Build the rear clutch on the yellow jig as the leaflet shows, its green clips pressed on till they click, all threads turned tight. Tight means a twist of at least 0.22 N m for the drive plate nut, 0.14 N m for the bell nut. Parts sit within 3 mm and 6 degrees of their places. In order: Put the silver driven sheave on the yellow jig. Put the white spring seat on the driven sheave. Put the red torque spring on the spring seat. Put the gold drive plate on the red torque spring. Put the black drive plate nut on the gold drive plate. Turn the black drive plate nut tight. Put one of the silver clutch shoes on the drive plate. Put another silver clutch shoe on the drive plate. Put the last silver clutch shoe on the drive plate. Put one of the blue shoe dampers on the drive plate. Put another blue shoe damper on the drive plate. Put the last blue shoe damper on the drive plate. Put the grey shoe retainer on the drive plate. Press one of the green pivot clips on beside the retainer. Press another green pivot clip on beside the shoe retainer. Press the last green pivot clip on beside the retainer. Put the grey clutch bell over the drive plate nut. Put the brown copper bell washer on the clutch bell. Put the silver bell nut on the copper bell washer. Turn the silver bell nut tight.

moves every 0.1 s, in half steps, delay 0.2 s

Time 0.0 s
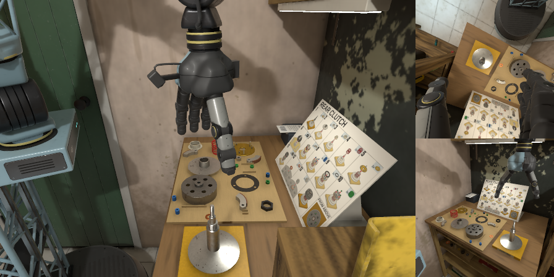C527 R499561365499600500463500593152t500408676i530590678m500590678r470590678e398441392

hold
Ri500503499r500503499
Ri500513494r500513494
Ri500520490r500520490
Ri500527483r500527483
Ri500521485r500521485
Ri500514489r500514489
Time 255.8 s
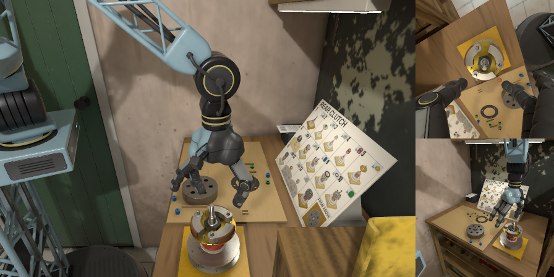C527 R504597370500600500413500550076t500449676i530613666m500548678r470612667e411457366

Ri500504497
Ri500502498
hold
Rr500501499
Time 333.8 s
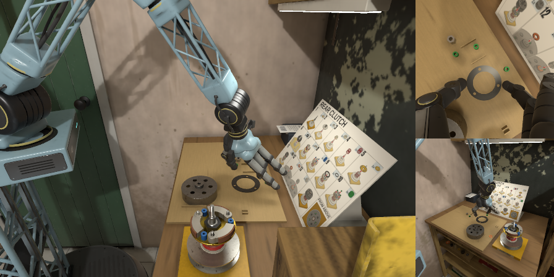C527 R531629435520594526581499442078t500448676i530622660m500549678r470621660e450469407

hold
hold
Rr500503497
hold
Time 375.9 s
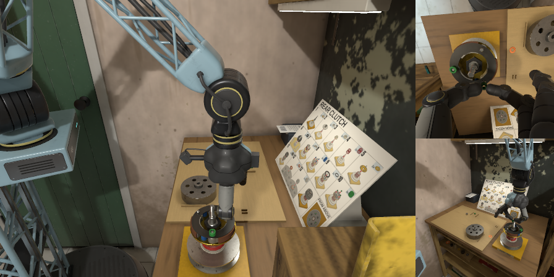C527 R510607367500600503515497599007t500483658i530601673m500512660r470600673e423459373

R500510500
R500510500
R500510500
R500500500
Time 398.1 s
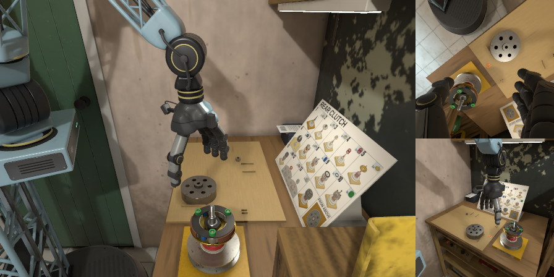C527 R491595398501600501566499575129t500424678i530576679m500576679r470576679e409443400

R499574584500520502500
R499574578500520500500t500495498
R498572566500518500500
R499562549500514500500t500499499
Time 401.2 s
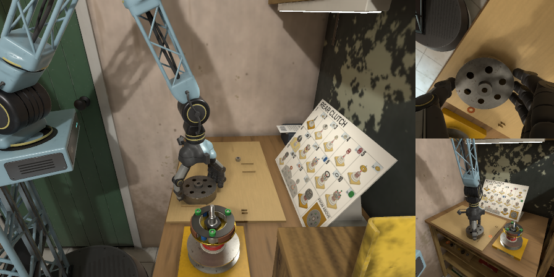C527 R489634422500600500582500558117t500428676i530565678m500568678r470565678e440459412

Rt500515502i500496501m500492501r500497501
Rt500518502i500493501r500493501
Rt500520500i500489500m500485501r500489500
Rt500520500m500482501
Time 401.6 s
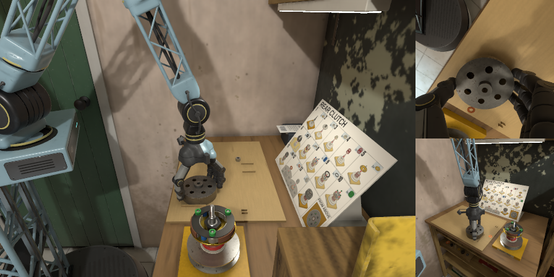C527 R489634422499600500582501558115t500431677i530564679m500569678r470563679e440459412

Ri500489500
hold
Ri500490500
hold
R500492500
R500478500
R501456494502502498500e464474484
R502430483502508498500e444460478
R504410464500512500500e431454475
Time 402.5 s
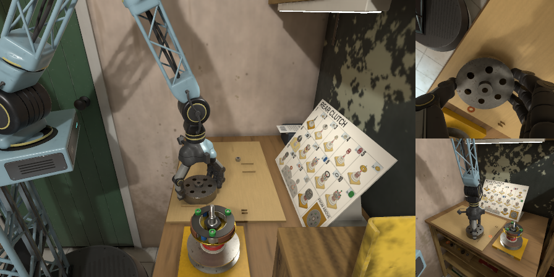C527 R489632422500600500582500557115t500431677i530562679m500568678r470561679e437457411

R510402446500516500500e425456476
R513402431500518500500e427462476
R513404423500520500500
R515406421500520502500
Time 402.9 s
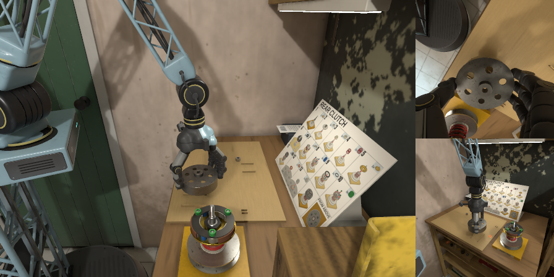C527 R491612412501600500588499548115t500431677i530562679m500568678r470561679e423448406

R516410418500520502500
R516414414500518500500
R517418410500518500500
R516424406500520500500
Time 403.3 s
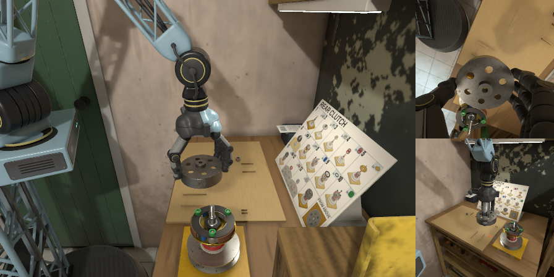C527 R493596398500600500593500537115t500431677i530562679m500568678r470561679e411443403

R519430401500520500500
R518450398498518500500
R519474395498518500500
R517508412500516500500
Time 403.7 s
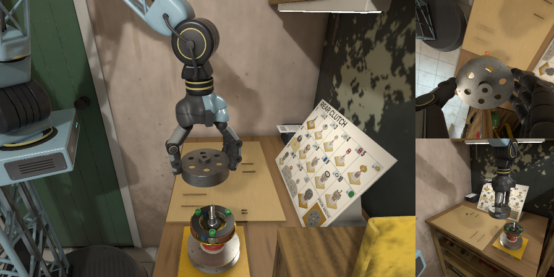C527 R497582378500600501597499525115t500431677i530562679m500568678r470561679e407442400

R513534438500514500500
R505552468
R502558489
R500558498
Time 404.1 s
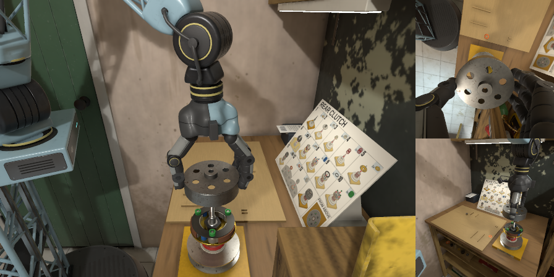C527 R500585362500600501599500514115t500431677i530562679m500568678r470561679e413446393

R498552502
R498538502e517514486
R498522502e510510488
R500510500500502498500
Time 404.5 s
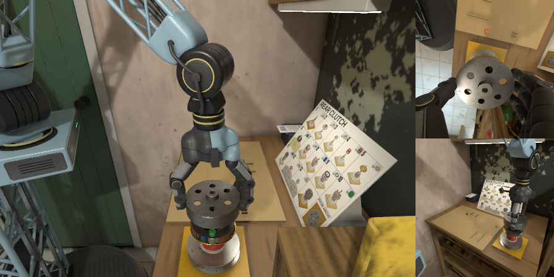C527 R500597362500600500599500514115t500431677i530562679m500568678r470561679e419450390

hold
hold
hold
hold
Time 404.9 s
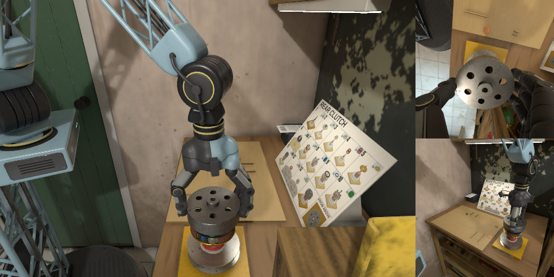C527 R500599362501600500599499513115t500431677i530562679m500568678r470561679e419450389

hold
R498496500500498500500
R496496501500496500500
R496500501500494500500
R498504502
R500508502
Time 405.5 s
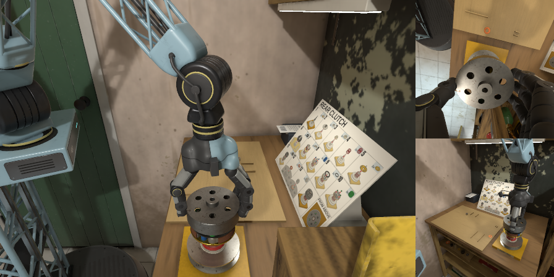C527 R500599362501600500599499516115t500431677i530562679m500568678r470561679e419450389

R500508500
R498508500
R498508500
R500506500
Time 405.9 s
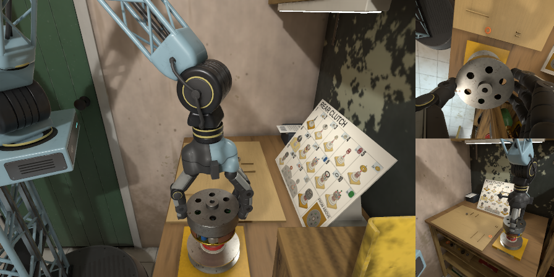C527 R499602362501600500599499516115t500431677i530562679m500568678r470561679e420451388

R500506500
R500506500
R498508500
R500508500
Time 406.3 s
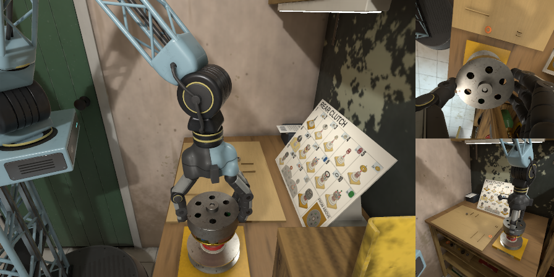C527 R499604362500600500599500516115t500431677i530562679m500568678r470561679e421452388

R500508500
R500506500
R500506500
R498506500
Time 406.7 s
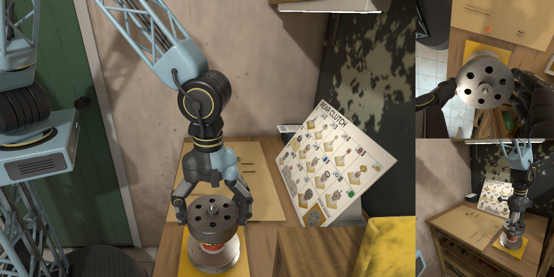C527 R500606362501600500599499516115t500431677i530562679m500568678r470561679e423453387

R500508500
R500506500
hold
hold
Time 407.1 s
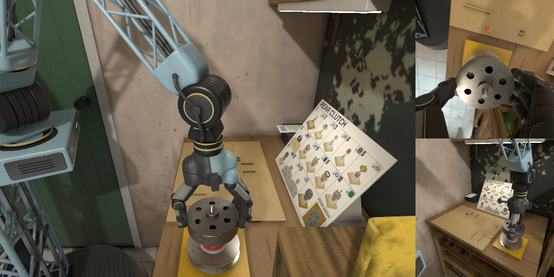C527 R500609362500600500599500516115t500431677i530562679m500568678r470561679e424454386

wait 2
R498498502
hold
R498500500
R500502500
R500496500
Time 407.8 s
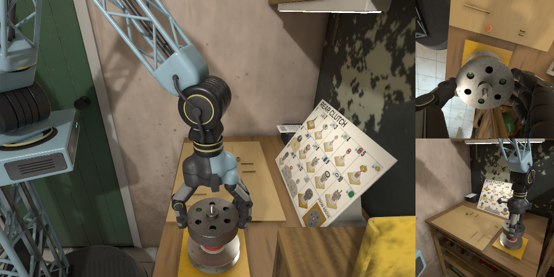C527 R499609362501600500599499516115t500431677i530562679m500568678r470561679e424454387

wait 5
R500500500t500519500i500494500r500494500
Rt500516501i500497501m500486501r500499501
Rt500503503i500517500m500497503r500517500
Rt500487502i500541492m500511502r500535496
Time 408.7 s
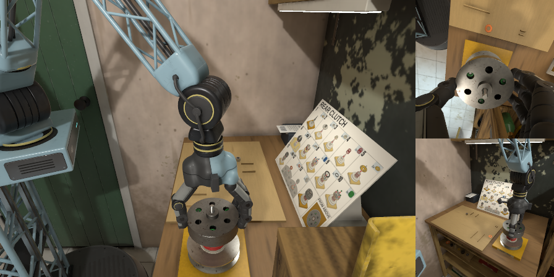C527 R499609362501600500599499516115t500431676i530563679m500568678r470561679e424454386

Rt500478500i500550484m500517501r500548485
Ri500538483m500514499r500536485
Rt500490498i500523485m500511498r500523487
Rt500494498i500513490r500512492
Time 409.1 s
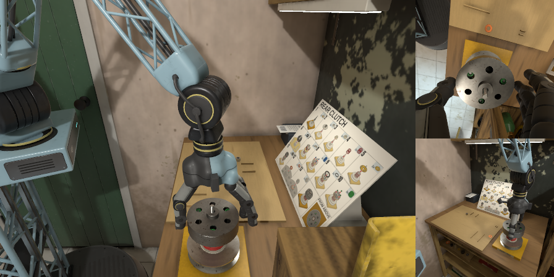C527 R500609362501600500599499516144t500415678i530607669m500583680r470603672e424454386

Rt500497498r500510492
Rt500498499m500500499r500507494
R500498500t500503500m500496500r500505496
R500496500t500507500m500492500
